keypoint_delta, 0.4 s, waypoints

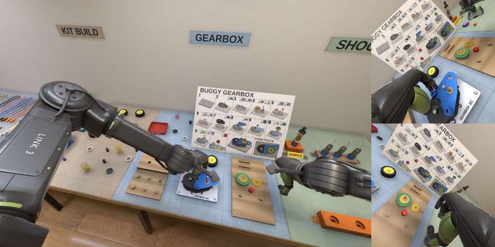R 316 512 293, 0 100 -1, 21 1 98, 28, tips 16 17 107, 16 77 107, 6 43 74, -10 40 66, -21 39 59. L 52 561 353, 1 100 -1, -55 0 -84, 24, tips 15 -28 124, 24 -66 126, 6 -66 125, -10 -42 64, -22 -39 58. Base. Camera 624, 0 65 76, 100 0 0

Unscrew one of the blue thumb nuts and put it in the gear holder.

R500500500501500504499500496t500500500i500500500m500500500l500500500 L499498502489501506515499494t500499499i500500500m500500500r500501501l501500501 B500500500
